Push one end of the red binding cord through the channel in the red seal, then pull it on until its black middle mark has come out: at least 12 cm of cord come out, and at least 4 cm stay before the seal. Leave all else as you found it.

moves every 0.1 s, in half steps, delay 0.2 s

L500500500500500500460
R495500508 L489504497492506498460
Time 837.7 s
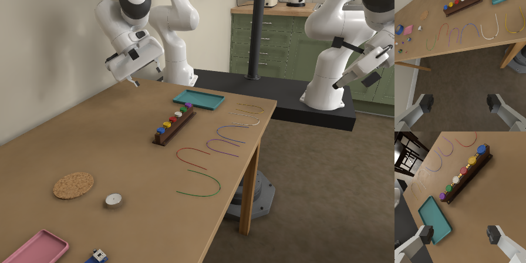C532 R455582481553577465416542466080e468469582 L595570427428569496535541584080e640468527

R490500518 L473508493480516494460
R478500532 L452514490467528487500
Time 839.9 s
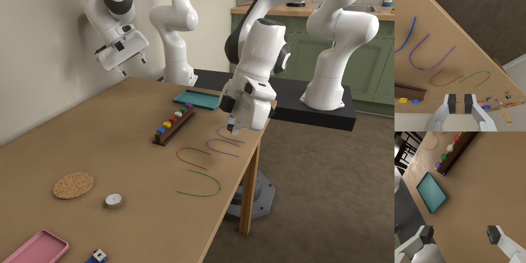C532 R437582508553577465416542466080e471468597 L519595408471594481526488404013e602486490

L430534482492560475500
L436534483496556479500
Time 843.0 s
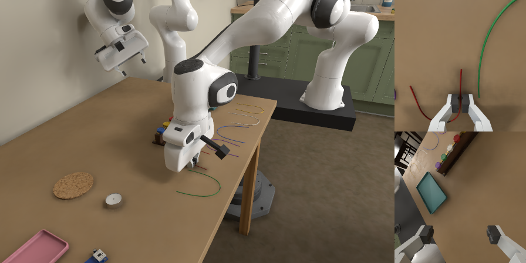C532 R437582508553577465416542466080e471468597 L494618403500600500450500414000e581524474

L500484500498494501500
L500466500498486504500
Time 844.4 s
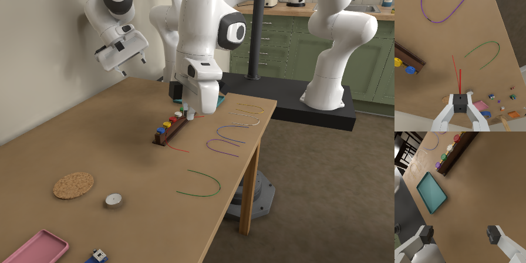C532 R437582508553577465416542466080e471468597 L492579404486598488548496412000e586500487

L492490507510438513500
L492494507513438513500
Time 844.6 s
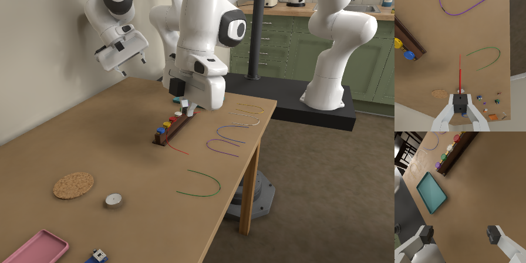C532 R437582508553577465416542466080e471468597 L491577405483598487568502427000e586499489

L492494507516438514500
L491496508517438513500
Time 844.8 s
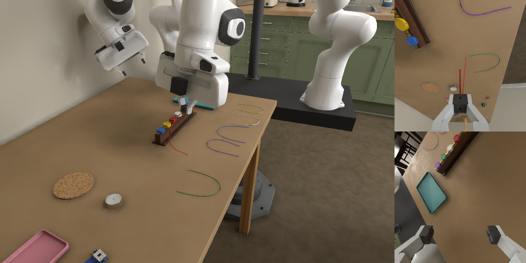C532 R437582508553577465416542466080e471468597 L490576406482597487583508445000e586498490

L490496506520438514500
L492496507520440514500
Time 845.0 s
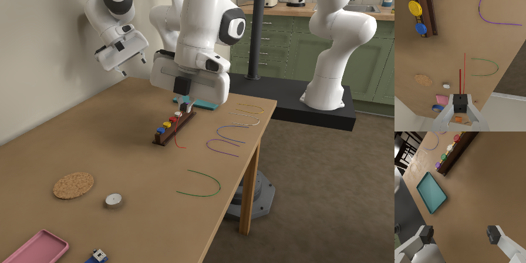C532 R437582508553577465416542466080e471468597 L489576407479597488593516468000e585498491

L492496507523440512500
L492498510525440510500e491504508
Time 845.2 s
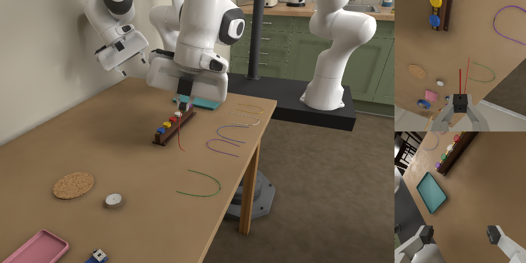C532 R437582508553577465416542466080e471468597 L488575407476597490597523493000e585498492

L492498507526438508500
L492500507527440507500
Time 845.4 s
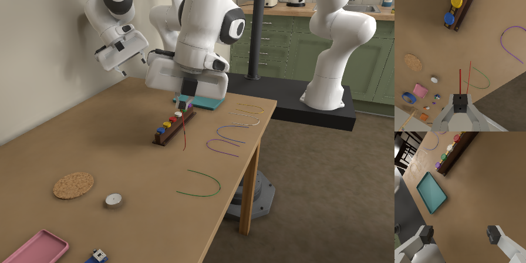C532 R437582508553577465416542466080e471468597 L488575408474596494595527518000e585498492

L491498505527440507500
L492500507529442506500
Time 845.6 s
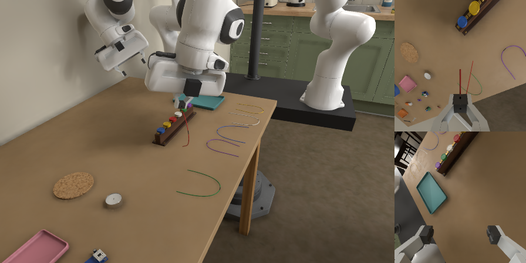C532 R437582508553577465416542466080e471468597 L487575409472596497586526543000e584499493

L492498510526448505500
L494500506525454503500
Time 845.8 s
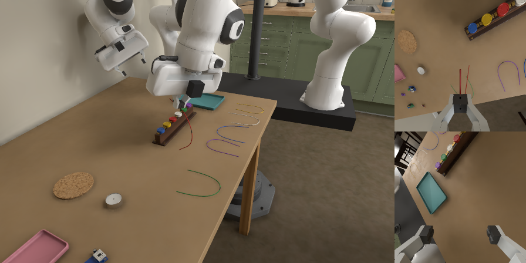C532 R437582508553577465416542466080e471468597 L486575410470595501573522564000e583500493

L495500503520466502500
L497500502513478502500
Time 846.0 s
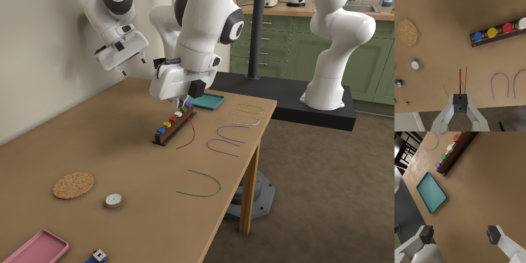C532 R437582508553577465416542466080e471468597 L485574411468595504558516580000e583500493

L498500501505490501500
hold
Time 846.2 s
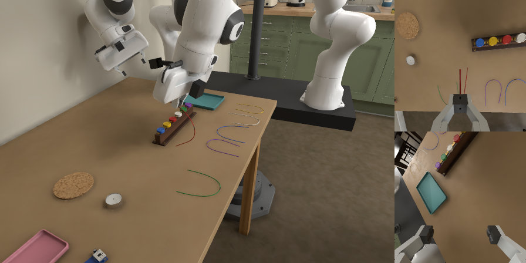C532 R437582508553577465416542466080e471468597 L485575411467594507548511587000e582501492

L500500500500500500500
hold
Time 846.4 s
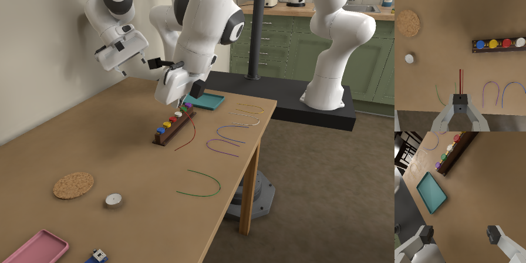C532 R437582508553577465416542466080e471468597 L484574411467594507546509588000e582501492

hold
L500498500500500500500
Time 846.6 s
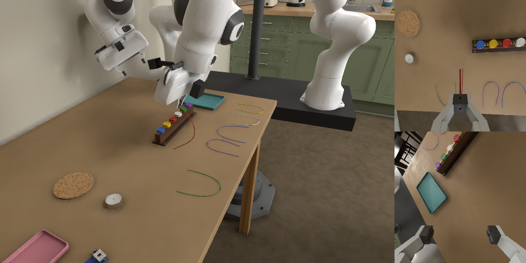C532 R437582508553577465416542466080e471468597 L485575411467594507546509589000e582501492

hold
L500500500
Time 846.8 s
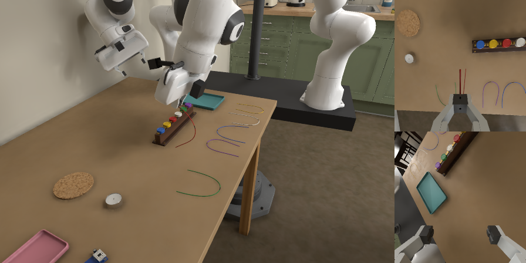C532 R437582508553577465416542466080e471468597 L485574411467594507546509588000e582501492

hold
hold
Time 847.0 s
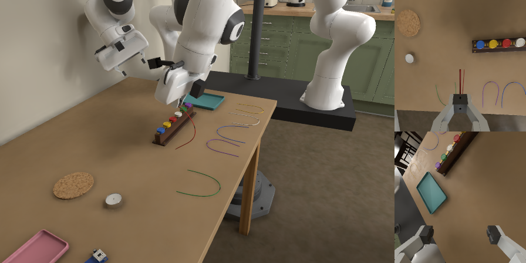C532 R437582508553577465416542466080e471468597 L485574411467594507546509589000e582501492

hold
hold
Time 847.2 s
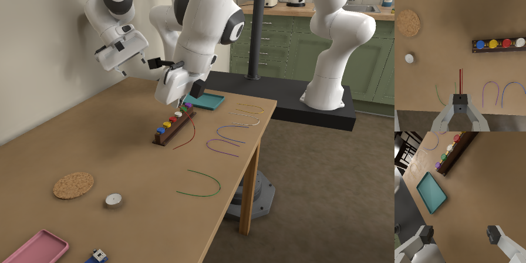C532 R437582508553577465416542466080e471468597 L485574411467594507546509589000e582501492

L500500500500498500500
hold
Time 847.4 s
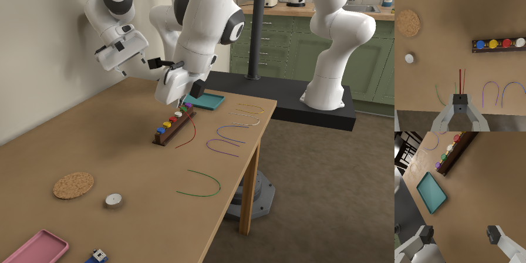C532 R437582508553577465416542466080e471468597 L485574411467594507546509589000e582501492

hold
hold
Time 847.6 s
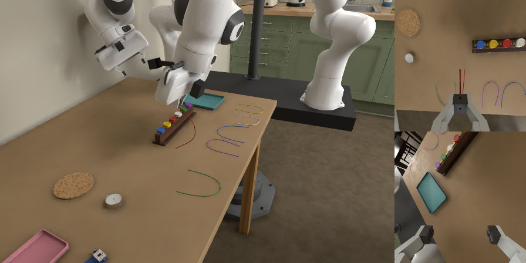C532 R437582508553577465416542466080e471468597 L485574411467594507545509589000e582501492

hold
hold
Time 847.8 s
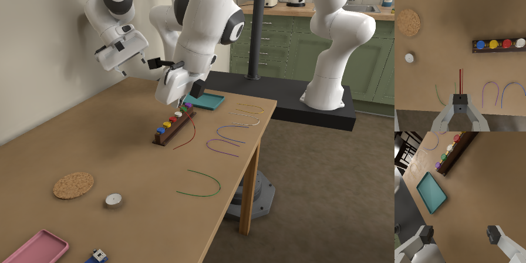C532 R437582508553577465416542466080e471468597 L485574411467594507545509589000e582501492

hold
hold
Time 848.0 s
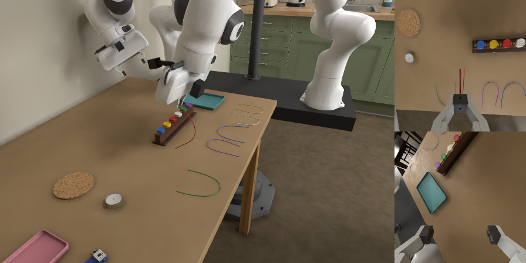C532 R437582508553577465416542466080e471468597 L485574411467594507545509589000e582501492

L501514506500500496500
L503532512499500491500
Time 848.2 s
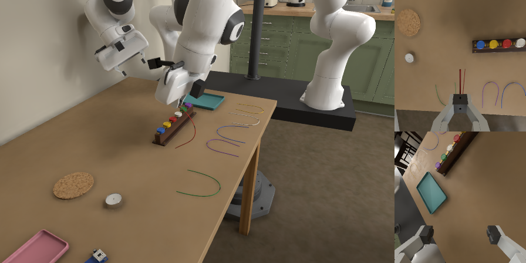C532 R437582508553577465416542466080e471468597 L485574411467594507545509589000e582501492

L506552522497500488500
L509560527495498484500
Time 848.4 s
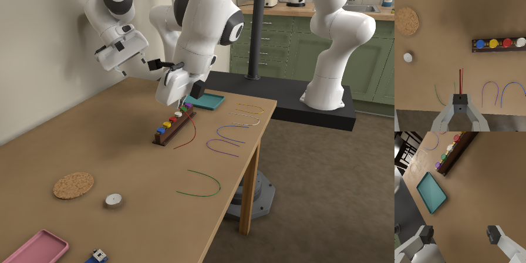C532 R437582508553577465416542466080e471468597 L485576412469595507545508589000e582501492

L513566537496498482500
L514568546497498480500
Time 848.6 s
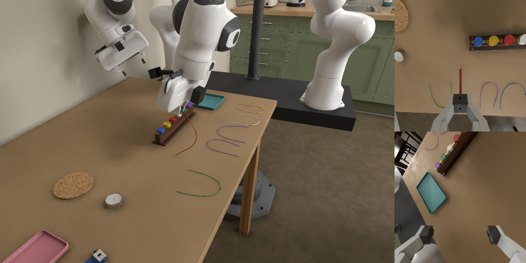C532 R437582508553577465416542466080e471468597 L486582414473596506545507589000e581502493

L518564552497498480500
L519554559496498482500
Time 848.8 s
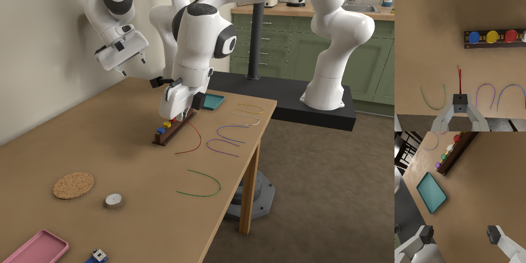C532 R437582508553577465416542466080e471468597 L487590419480598504545505589000e579503495

L520542560495498484500
L519534559497498488500
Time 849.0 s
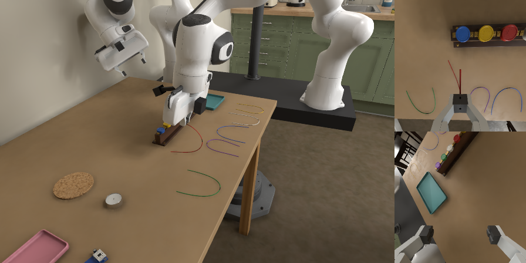C532 R437582508553577465416542466080e471468597 L489597425487599503544503590000e577503498

L516528553498500489500
L512524547498500489500
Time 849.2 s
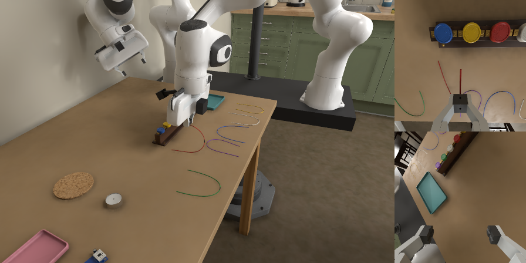C532 R437582508553577465416542466080e471468597 L491601431492600501544502590000e577502502

L505520539
L501518532499500494500
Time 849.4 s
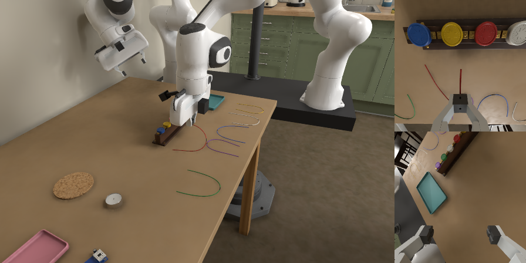C532 R437582508553577465416542466080e471468597 L493604437496600501544501590000e576500505

L497512523
L493506519501500497500
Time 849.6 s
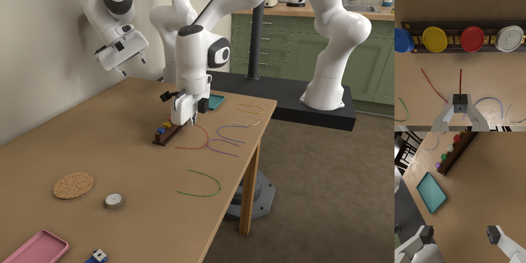C532 R437582508553577465416542466080e471468597 L493606441498600500543501590000e576500507

hold
L499502503
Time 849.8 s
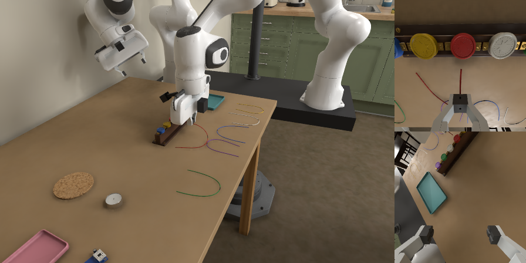C532 R437582508553577465416542466080e471468597 L493607443499600500543501590000e576500509

hold
hold
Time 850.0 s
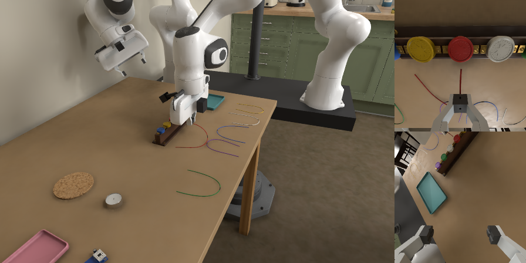C532 R437582508553577465416542466080e471468597 L493607444500600500543500590000e575500509

L492500502
L486500504
L487500506
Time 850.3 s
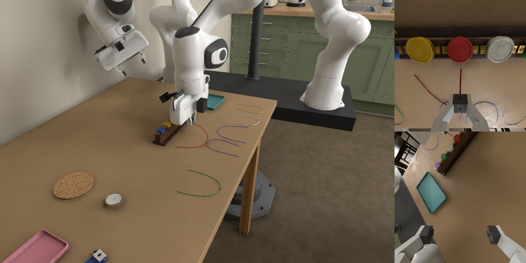C532 R437582508553577465416542466080e471468597 L492607444500600500543500590000e575500509

L492498502
L492498502
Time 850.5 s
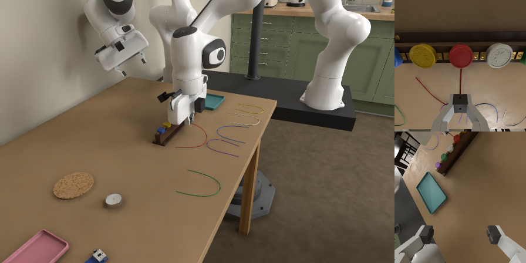C532 R437582508553577465416542466080e471468597 L491607445500600500543500590000e575501509

L493500504
hold
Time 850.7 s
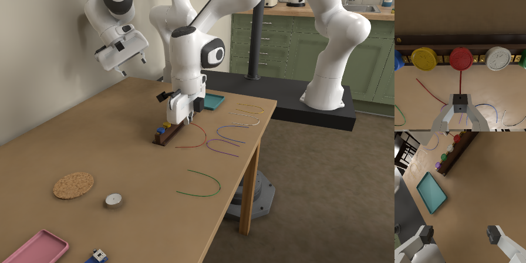C532 R437582508553577465416542466080e471468597 L490607445500600500543500590000e574502509

hold
hold
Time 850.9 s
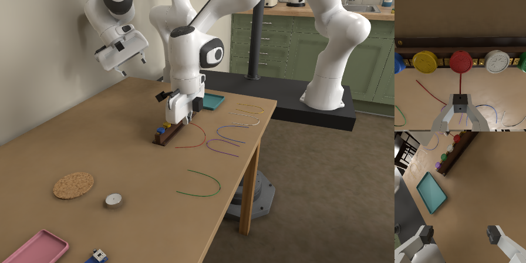C532 R437582508553577465416542466080e471468597 L489607445500600500543500590000e574502509

L490500503
L482500509
L475502513e487514510
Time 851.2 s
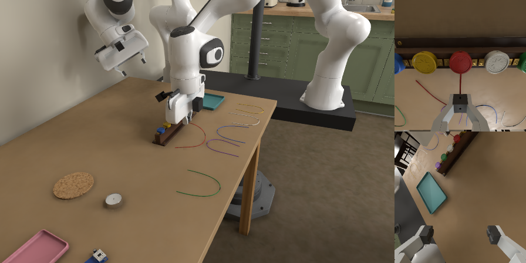C532 R437582508553577465416542466080e471468597 L489607445500600500543500590000e574502509

L473500514
L475500513
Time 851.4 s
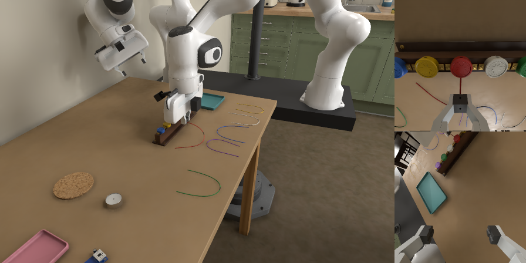C532 R437582508553577465416542466080e471468597 L487607446500600500543500590000e573503509

L484500508
L491500505
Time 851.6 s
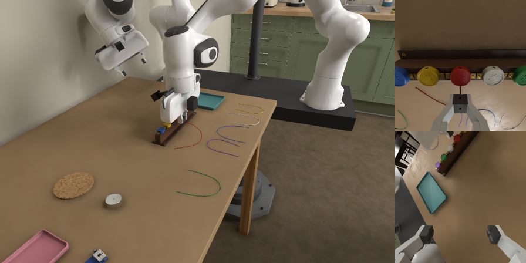C532 R437582508553577465416542466080e471468597 L484607448500600500543500590000e572505511

hold
hold
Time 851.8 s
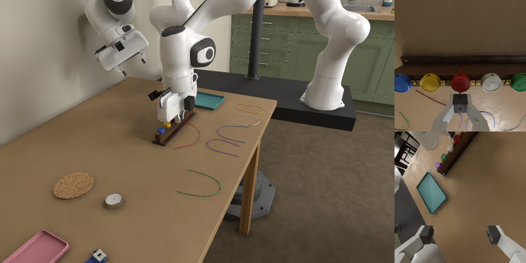C532 R437582508553577465416542466080e471468597 L482607449500600500543500590000e571506511

hold
L500500500500500500515
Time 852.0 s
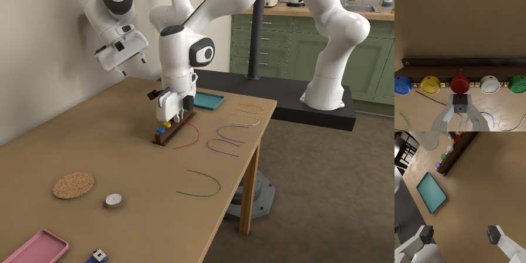C532 R437582508553577465416542466080e471468597 L482607449500600500543500590000e571506511

hold
hold
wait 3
